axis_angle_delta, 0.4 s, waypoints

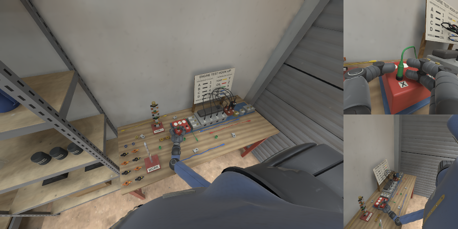R 719 -300 89, 91 -42 0, -42 -91 5, 23, tips 0 -24 159, 15 22 160, -15 22 160. Base. Camera 127 -30 1012, 62 -21 -75, -33 -94 0

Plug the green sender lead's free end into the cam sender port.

position: -5.0 2.3 3.3; rotation: 0.60 0.80 0.00 6.6; gripper: 2.3; thumb: 0.0 0.0 0.0; index: 0.0 0.0 0.0; middle: 0.0 0.0 0.0
base: 0.0 0.0 0.0
